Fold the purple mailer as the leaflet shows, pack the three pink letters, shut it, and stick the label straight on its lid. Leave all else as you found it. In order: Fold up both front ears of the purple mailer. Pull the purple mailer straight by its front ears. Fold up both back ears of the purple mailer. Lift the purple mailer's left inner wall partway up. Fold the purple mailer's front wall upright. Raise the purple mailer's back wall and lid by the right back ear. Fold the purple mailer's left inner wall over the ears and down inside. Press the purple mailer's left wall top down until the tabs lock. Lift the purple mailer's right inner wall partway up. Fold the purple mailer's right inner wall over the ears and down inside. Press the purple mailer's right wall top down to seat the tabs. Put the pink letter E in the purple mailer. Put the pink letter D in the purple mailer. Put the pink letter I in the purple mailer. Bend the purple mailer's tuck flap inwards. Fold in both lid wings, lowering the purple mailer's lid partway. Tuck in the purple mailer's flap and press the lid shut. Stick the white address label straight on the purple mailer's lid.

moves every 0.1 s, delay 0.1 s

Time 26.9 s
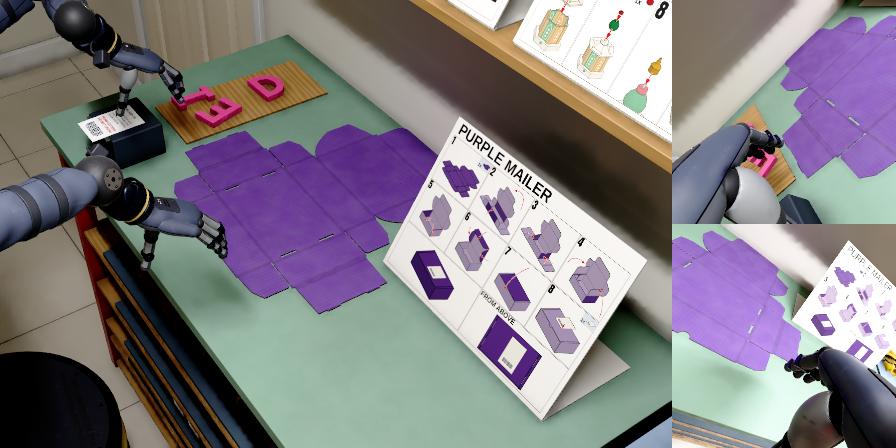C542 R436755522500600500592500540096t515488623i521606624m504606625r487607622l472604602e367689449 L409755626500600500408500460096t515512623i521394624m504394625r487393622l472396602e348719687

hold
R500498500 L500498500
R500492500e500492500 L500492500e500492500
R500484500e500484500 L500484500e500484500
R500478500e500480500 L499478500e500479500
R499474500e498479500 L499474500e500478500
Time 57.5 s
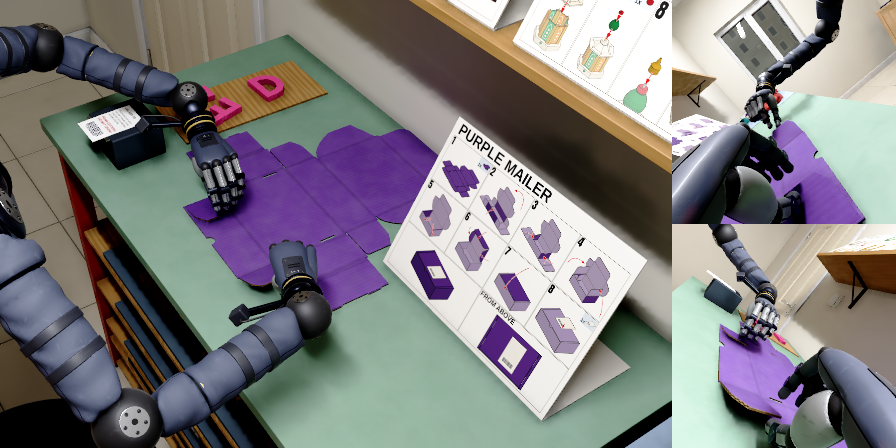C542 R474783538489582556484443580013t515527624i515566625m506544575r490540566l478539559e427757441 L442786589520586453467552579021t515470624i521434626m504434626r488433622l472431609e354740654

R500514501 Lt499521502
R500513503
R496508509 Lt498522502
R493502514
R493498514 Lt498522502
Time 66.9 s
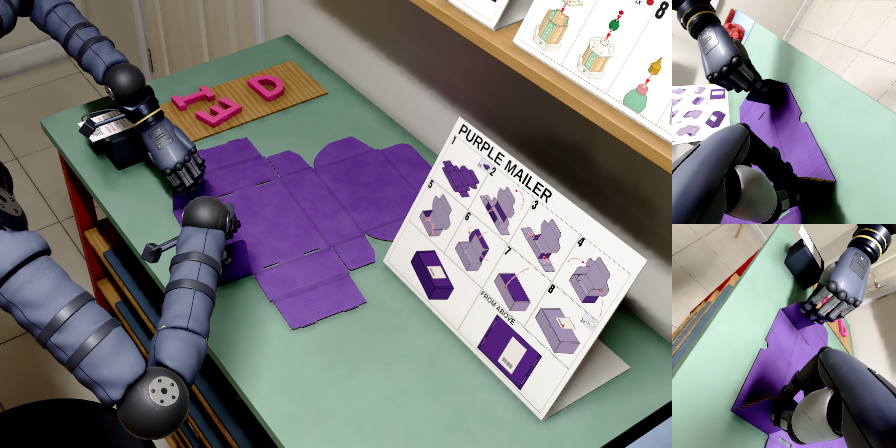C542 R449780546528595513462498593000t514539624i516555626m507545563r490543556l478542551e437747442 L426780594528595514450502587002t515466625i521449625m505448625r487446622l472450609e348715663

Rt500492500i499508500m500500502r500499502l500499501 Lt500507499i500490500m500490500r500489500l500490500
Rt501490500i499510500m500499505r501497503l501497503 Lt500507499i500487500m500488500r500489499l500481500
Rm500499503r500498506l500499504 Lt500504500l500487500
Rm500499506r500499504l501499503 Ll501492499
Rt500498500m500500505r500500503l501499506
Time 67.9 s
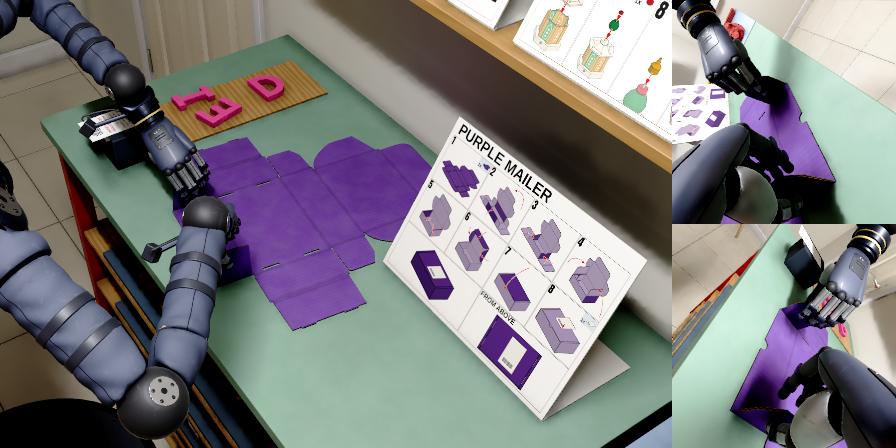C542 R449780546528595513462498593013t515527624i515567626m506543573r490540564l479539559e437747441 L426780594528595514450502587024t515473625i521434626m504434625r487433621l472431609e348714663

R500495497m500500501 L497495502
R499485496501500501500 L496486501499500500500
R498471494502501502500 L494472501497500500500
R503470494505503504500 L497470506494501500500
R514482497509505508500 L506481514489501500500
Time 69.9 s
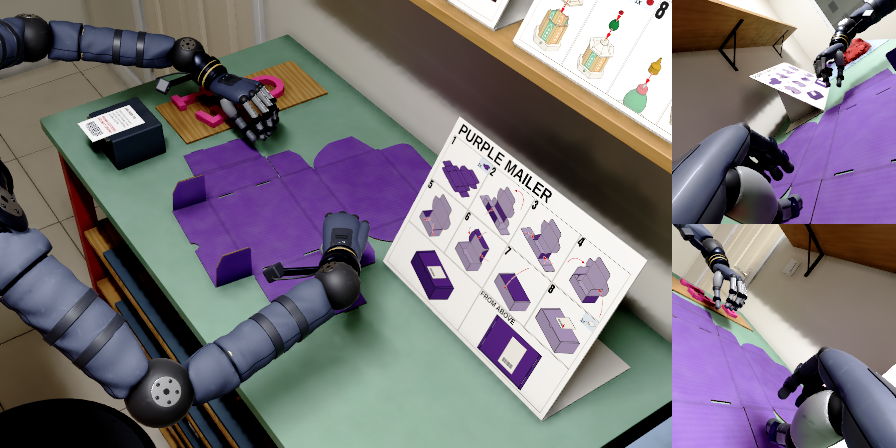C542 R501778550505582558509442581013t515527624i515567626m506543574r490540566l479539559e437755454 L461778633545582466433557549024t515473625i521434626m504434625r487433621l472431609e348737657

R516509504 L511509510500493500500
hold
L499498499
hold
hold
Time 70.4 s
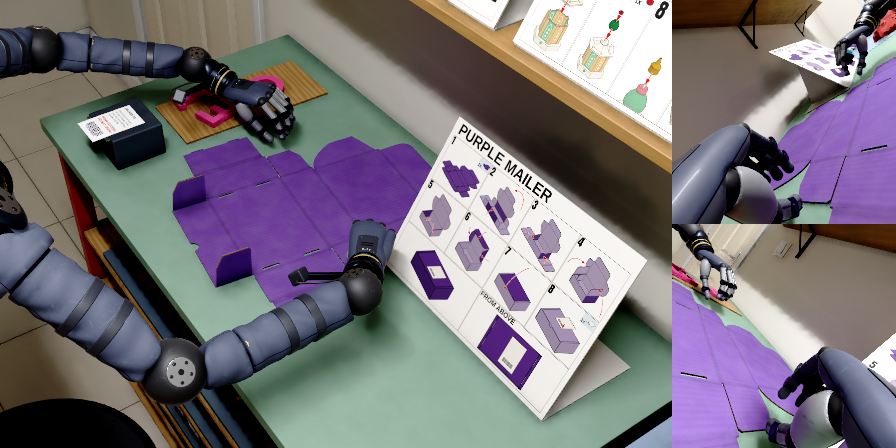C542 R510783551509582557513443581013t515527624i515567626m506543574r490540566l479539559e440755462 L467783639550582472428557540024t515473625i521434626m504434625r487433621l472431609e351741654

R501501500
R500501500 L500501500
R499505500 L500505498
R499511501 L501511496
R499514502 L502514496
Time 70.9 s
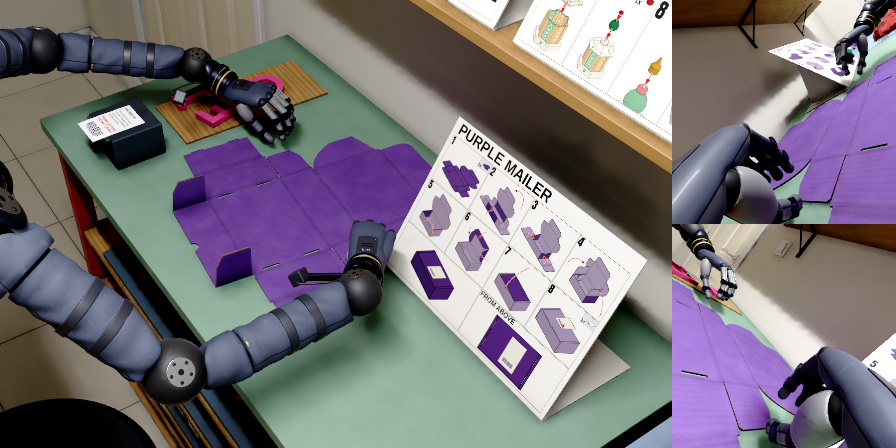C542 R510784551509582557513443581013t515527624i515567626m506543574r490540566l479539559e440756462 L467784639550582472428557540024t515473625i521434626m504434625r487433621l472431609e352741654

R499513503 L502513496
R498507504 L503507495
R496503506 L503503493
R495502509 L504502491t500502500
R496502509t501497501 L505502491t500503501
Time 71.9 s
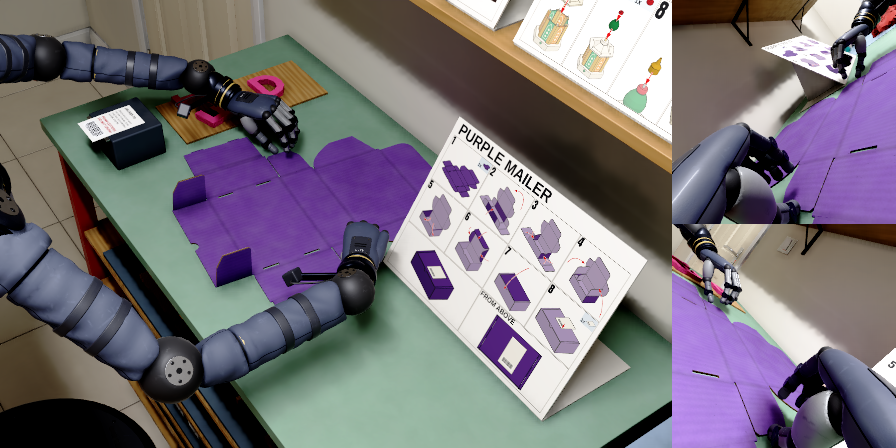C542 R508787556510582556513443581018t510522625i515567626m506543574r490540566l479539559e439758465 L470787634550582473428557540029t510478625i521434626m504434625r487433621l472431609e354744652

R499494503t509507499 L501494496t508493500
R498490502t509508499 L501490497t508491499
R498488502t508510499e503495496 L500488497t508489499
R497489503t508511498 L500488495t508488498
R497489504t507512498 L502489494t508488498
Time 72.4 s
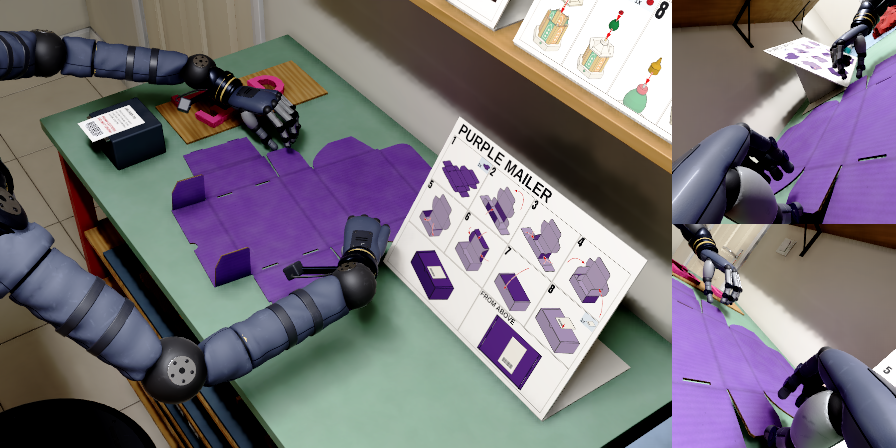C542 R508784556509582556513443581018t514521625i515567626m506543574r490540566l479539559e440756463 L470784634550582473428557540030t513479625i521434626m504434625r487433621l472431609e353742653

R497490506t507512498 L503489493t509488497
R496490508t507512498 L504490491t508488497
R495491510 L504492490t508488497e503494502
R495493511t507512497 L505493488e504494502
R495495512t506511497 L506495488
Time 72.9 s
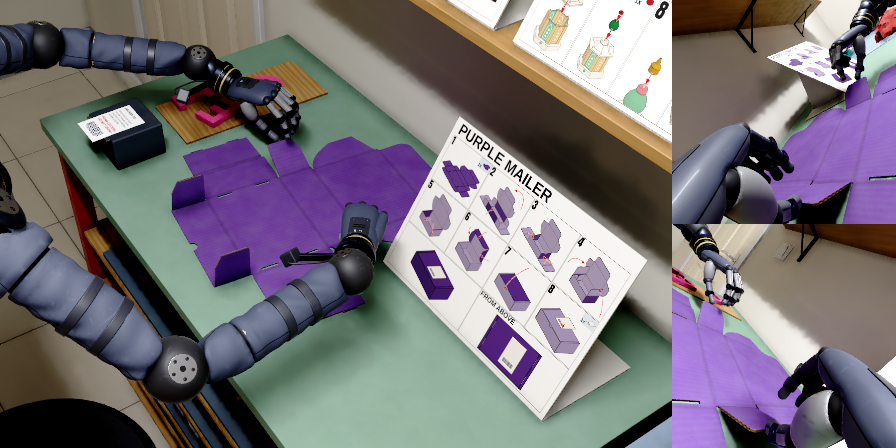C542 R507777558510582556512443581013t515527625i515567626m506543574r490540566l479539559e441754462 L471777632550582474428557540022t515470623i521434626m504434625r487433621l472431609e354737655

R496496511 L506496490t506495500
R501495502 L501495499t504500501
R505492493t501499501 L497492508t502505502
R505490491t498495502 L496491509t498507502
R500493497t495492502 L496494505t495507502
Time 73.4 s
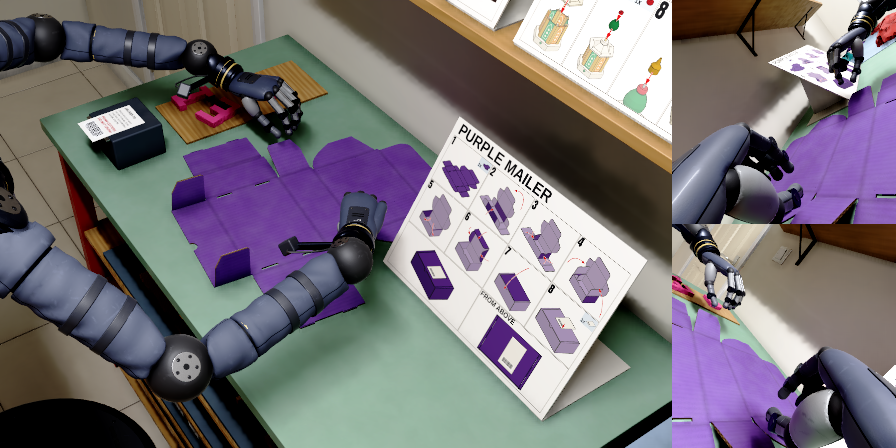C542 R507773558509582556513443581004t520536622i515567626m506543574r490540566l479539559e442753461 L471773631550582473428557540016t521465623i521434626m504434625r487433621l472431609e353735656

R493497513 L495507508t495506501
R487500528t497495501 L494519514
R483508535 L495526513t498502500
R484517533e498507516 L496526508
R487524524 L498516502t499500500
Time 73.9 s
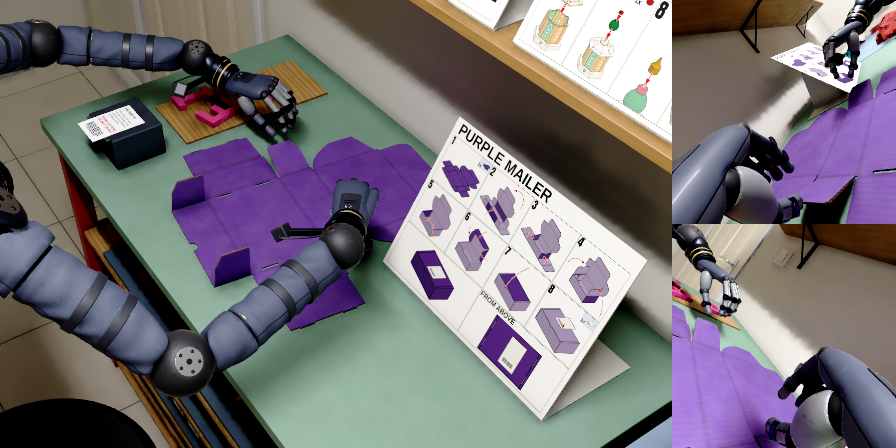C542 R503773567509582556513443581012t515528624i515567626m506543574r490540566l479539559e442754465 L469779637550582472428557540024t516473624i521434626m504434625r487433621l472431609e352739655

R492527515
R495531508 L500500499
R498530505
R499519502
hold
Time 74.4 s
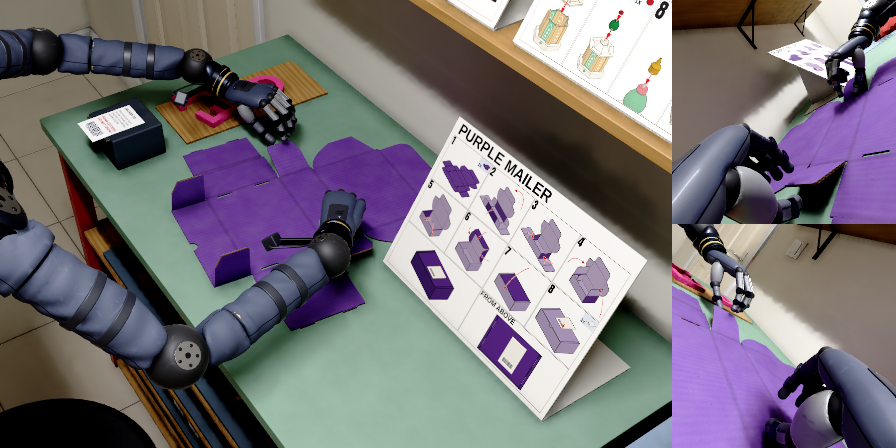C542 R499788576509582557513443581011t515529624i515567626m506543574r490540566l479539559e439760473 L468783637550582472428557540024t515473624i521434626m504434625r487433621l472431609e352742653

R499505500
Rt500493502
Rt500492502
Rt500490502
Rt500489502 L501501501
Rt500488502
Rt500488502
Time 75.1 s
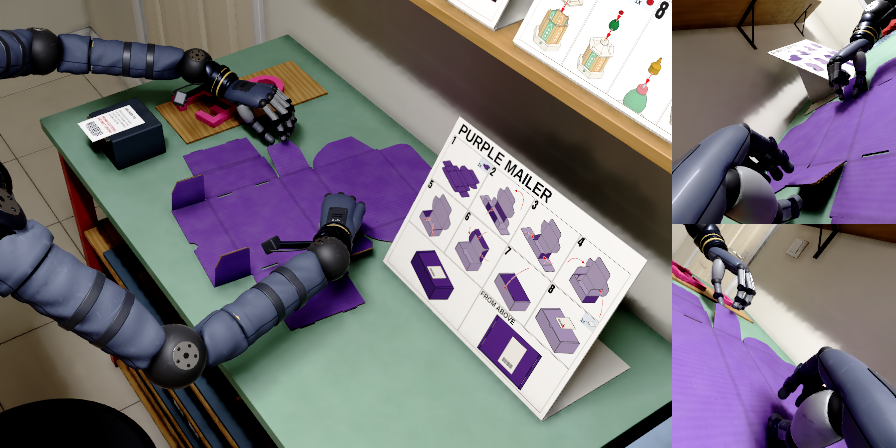C542 R498788576509582557513442581008t515532623i515567626m506543574r490540566l479539559e439760473 L468783637550582472428557540024t515473624i521434626m504434625r487433621l472431609e352742653

Rt500487502
Rt500486502
Rt500486502
Rt500485502 L501504500
L501509500
Rt500484503 L500513499e501504497
L500514499
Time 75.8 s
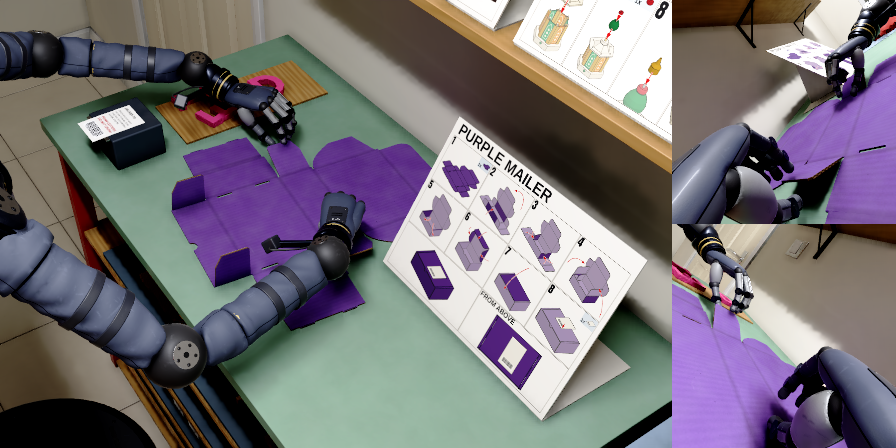C542 R498788576509582557513442581010t515530623i515567626m506543574r490540566l479539559e439760473 L468785637550582472428557540024t515473624i521434626m504434625r487433621l472431609e352743653

Rt500484502 L502510496
Rt500483502 L507505488
L508500485
Rt501482502 L507496488
L506489491
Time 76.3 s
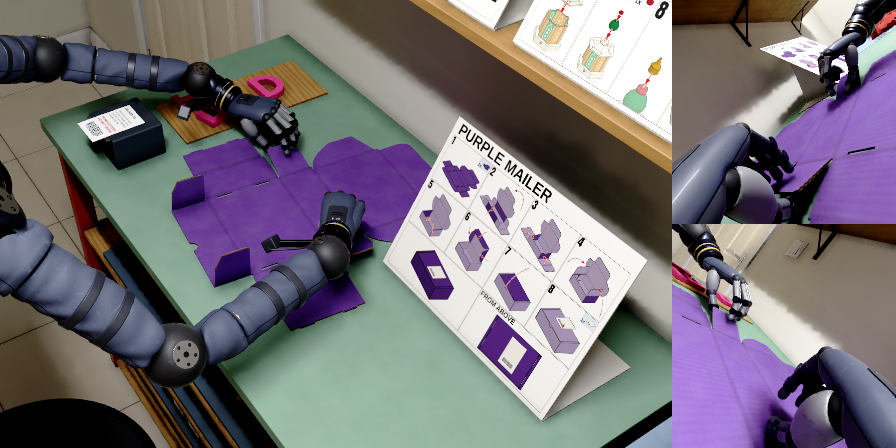C542 R498788576509582557513442581010t515530624i515567626m506543574r490540566l479539559e439760473 L470788632550582472428557540023t515472624i521434626m504434625r487433621l472431609e354745651

L505482491
Rt501481502 L506478489
L508480486e505485506
L510484482e508486504
Rt501480502 L512487478e511489501
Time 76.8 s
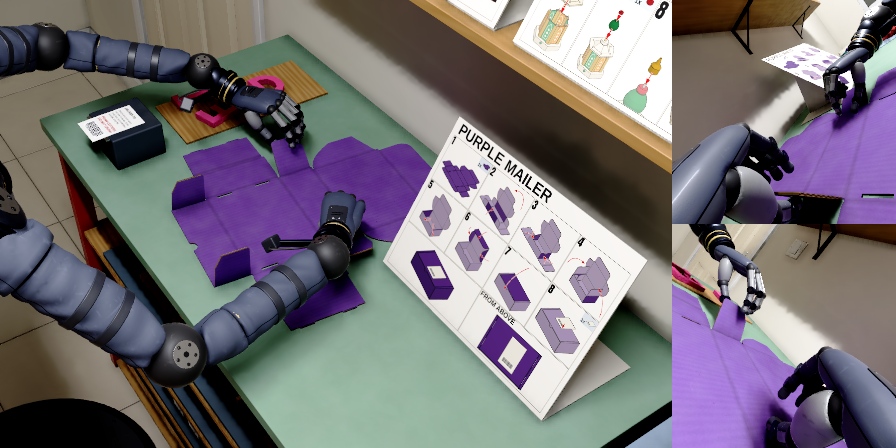C542 R498788576509582557513442581011t515529624i515567626m506543574r490540566l479539559e439760473 L473778626550582473428557540025t514474625i521434626m504434625r487433621l472431609e356739653

L513494475t501498500e513493498
L513501475
Rt501480501 L512508477
L511514480
R501498495t501479501 L509518484t501498500
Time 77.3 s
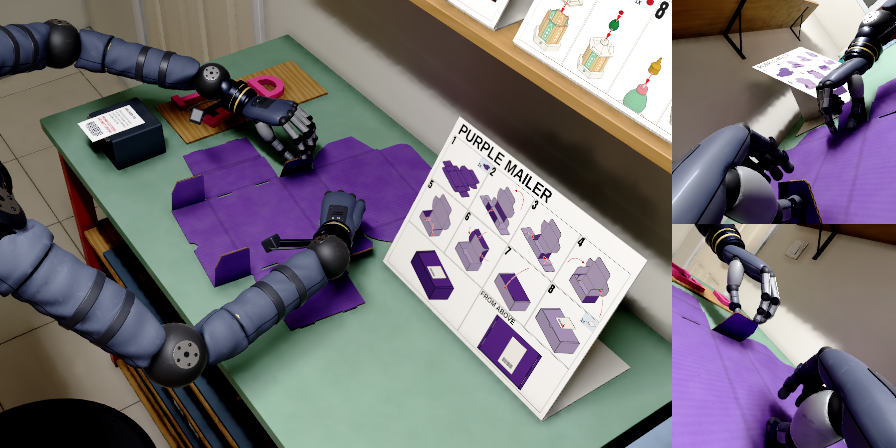C542 R498788576509581557512442581012t515528624i515567626m506543574r490540566l479539559e439760473 L480779612550582472428557540024t515473625i521434626m504434625r487433621l472431609e364738651

R503481491 L507518488
R507474482 L505518492
R513478472t499504500 L502517494
R517487465t499515499e504490481 L501512497
R519492462t499516499e503490482 L500508499t501503500
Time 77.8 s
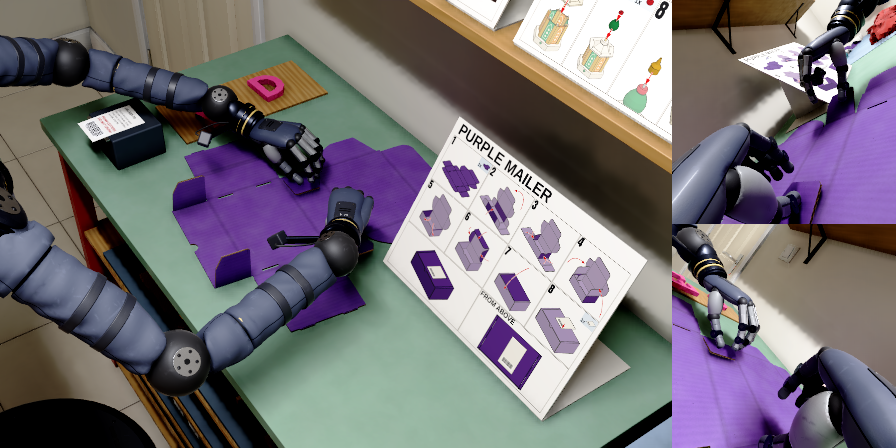C542 R503778565509582556513443581024t515516625i515567626m506543574r490540566l479539559e441755464 L482787608550582472428557540018t515467623i521434626m504434625r487433621l472431609e366744646

R518502465t500511499 Lt500506501
R515517474 Lt500509501
R509520484 Lt500510502
R504511494 Lt500511502
Lt500512503
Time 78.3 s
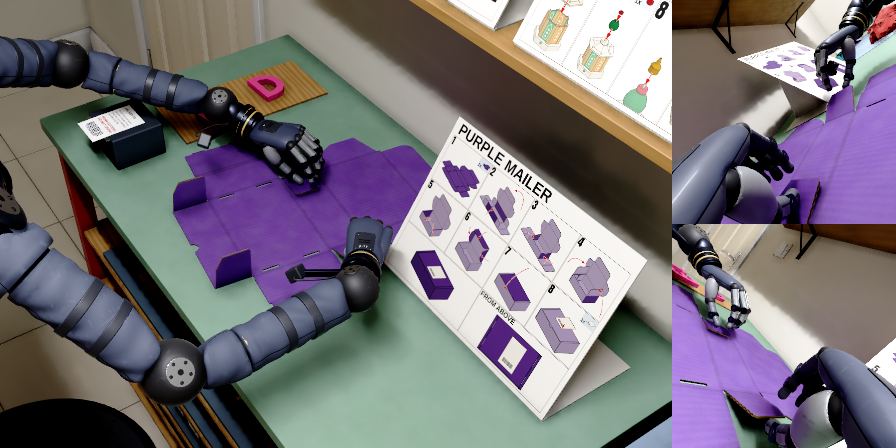C542 R509783552509582557513443581013t515527624i515567626m506543574r490540566l479539559e440755462 L482787608550582472428557539018t516467623i521434626m504434625r487433621l472431609e366744645

Lt500513503
Lt500514503
Lt500514503
Lt500515503
R502501501 Lt500516503
Lt500517502
hold
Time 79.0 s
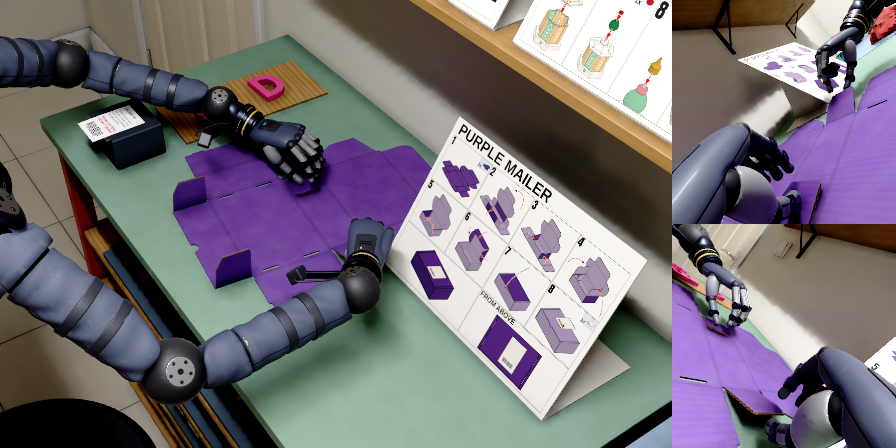C542 R510783552509582557513443581013t515527624i515567626m506543574r490540566l479539559e440755462 L483786608551582472428558539020t515469623i521434626m504434625r487433621l472431609e367744645

Lt500518502
Lt500518502
R501502501 Lt500519503
R500506501
R500511501 Lt500520502
R500514501
R500514503 Lt500521502
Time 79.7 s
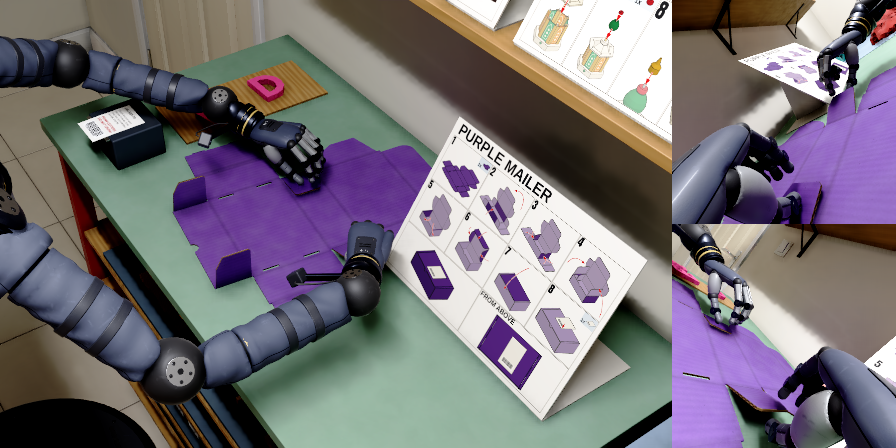C542 R510785552509582557512443581013t515527624i515567626m506543574r490540566l479539559e440756463 L483786608551582472429558539021t515470624i521434626m504434625r487433621l472431609e367744645

R497509509
R494503515
R493499514 Lt500521502
R495494511
R496485510 Lt500522502
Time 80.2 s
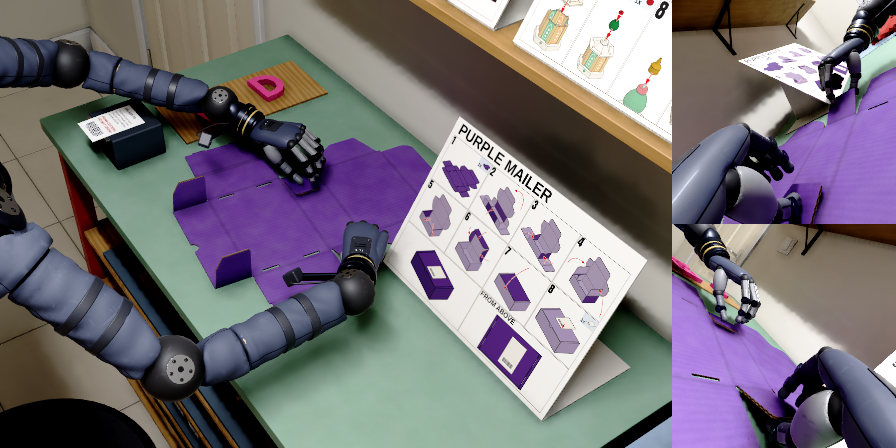C542 R507788557509582557513443581012t515528624i515567626m506543574r490540566l479539559e439758466 L483786608551582472429558539022t515471624i521434626m504434625r487433621l472431609e367744645

R496478511
R495479513e506492496
R493482517 Lt500523501
R491486521
R489490524
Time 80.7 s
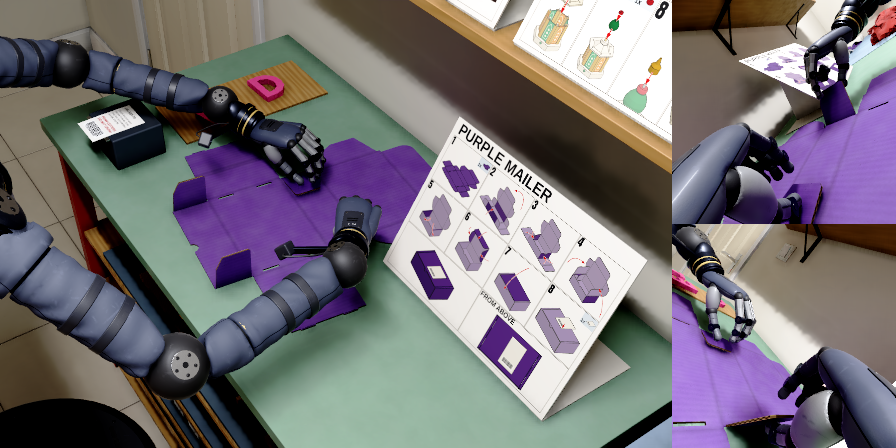C542 R504778564509582556513443581014t515526625i515567626m506543574r490540566l479539559e441755465 L483786608551582472429558539023t515471624i521434626m504434625r487433621l472431609e367744645

R488497526t501502500
R488505526t501503500 Lt500523502
R489512523
R491516519
R493519514t501502499
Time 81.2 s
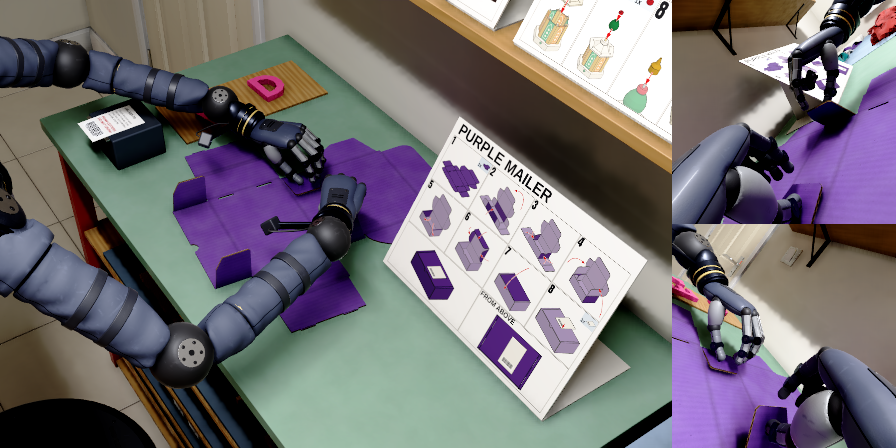C542 R498779578509582557513443581013t515527625i515567626m506543574r490540566l479539559e441757472 L483786608551581472429558539023t515472624i521434626m504434625r487433621l472431609e367744645

R496519510 L497506502
R498518507 L495487507
R499515505 L493466512e494470520
R499509502t500499501 L494451514t501508500e493459523
R499503499t499494502 L494450512t500487500
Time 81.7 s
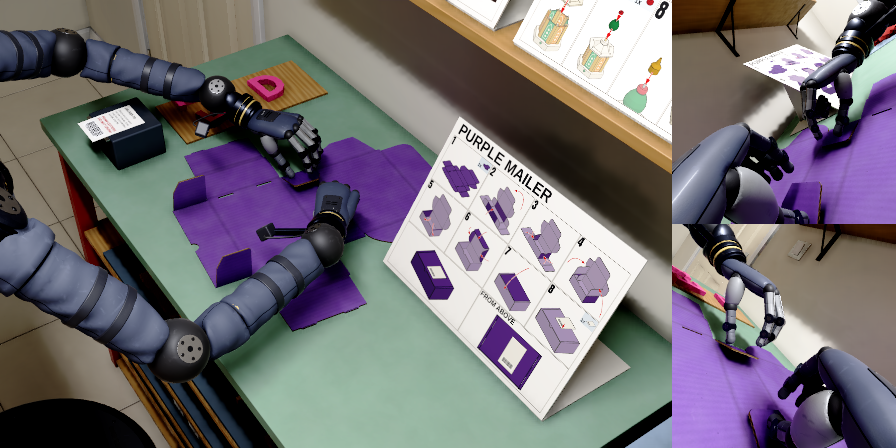C542 R496787582509582557513442581007t516533623i515567626m506543574r490540566l479539559e439760476 L481779610550582473428557540043t515492626i521434626m504434625r487433621l472431609e365737650

R502484495t500492502e507491490 L496470507t500481499
R505462490t500490502 L499491502t500483499
R507448487t500494501 L500500500
R506451487t500499500 Lt500496499
R503470492t500502500
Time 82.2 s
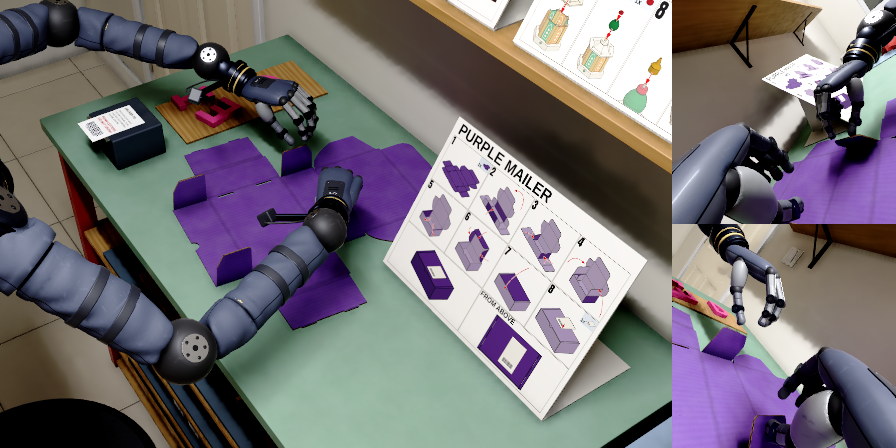C542 R498770578509582556513443581015t515525625i515567626m506543574r490540566l479539559e445752468 L480765614550582472428557540025t515474625i521434626m504434625r487433621l472431609e363727655

R501490498
hold
hold
hold
hold
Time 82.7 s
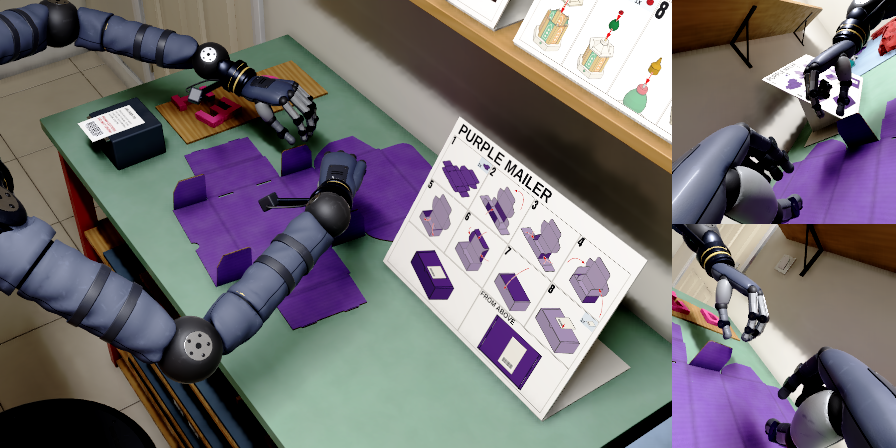C542 R498765576509582556513443581013t515527625i515567626m506543574r490540566l479539559e445751468 L480765614550582472428557540024t515472624i521434626m504434625r487433621l472431609e363727655

R499500499 L500499499
hold
R499499500
hold
R500500500
